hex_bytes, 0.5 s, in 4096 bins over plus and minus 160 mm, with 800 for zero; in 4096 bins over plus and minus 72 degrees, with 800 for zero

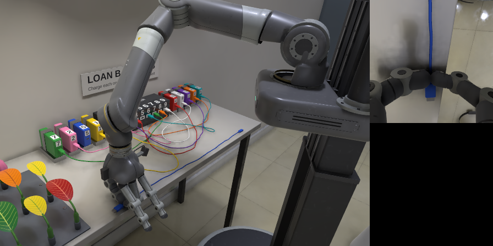R -129 604 630, 5 100 -4, 78 -7 -62, 0, tips 0 -13 158, 30 125 157, 0 9 161, -30 125 156. Base. Camera 608, 4 46 89, 100 -8 0

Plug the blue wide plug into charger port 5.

80A8116B6800800800FFF8008487E18007C78398007B17C980079B853800800800
